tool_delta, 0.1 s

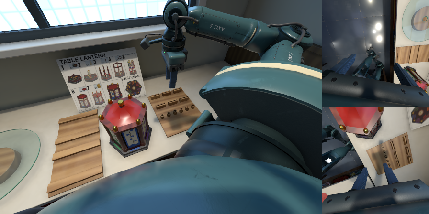R 36 289 399, -1 100 0, -21 0 98, 45. L -421 172 -153, 1 100 0, -6 0 100, 110. Base. Head -49 48. Camera 1371, 0 74 67, 100 0 0

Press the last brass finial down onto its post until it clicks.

done
